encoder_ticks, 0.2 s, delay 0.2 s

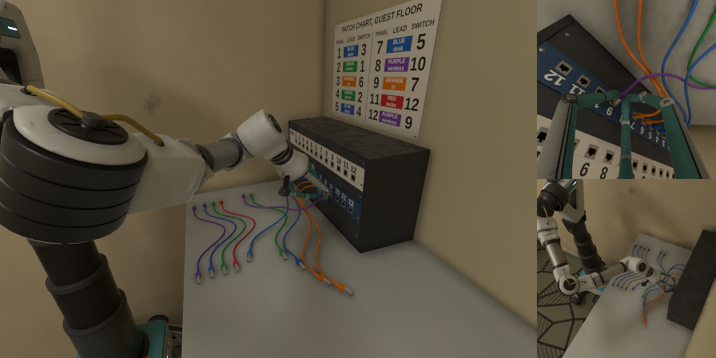R joints 54 40 -83 101 27 -50 -33, 696 -84 918, 61 26 -75, -35 94 4, 7, tips 0 -21 199, 4 2 199, -4 1 199. Torso joints 480. Base. Camera 395 -685 1262, 22 89 -40, 96 -27 -6
2663,2506,1101,3194,2352,1483,1674,7,0,-21,199,4,2,199,-4,1,199,480,0,0,2048

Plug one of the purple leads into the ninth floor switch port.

2663,2507,1101,3184,2360,1491,1667,11,0,-13,197,-9,-6,193,9,-5,193,480,0,0,2048
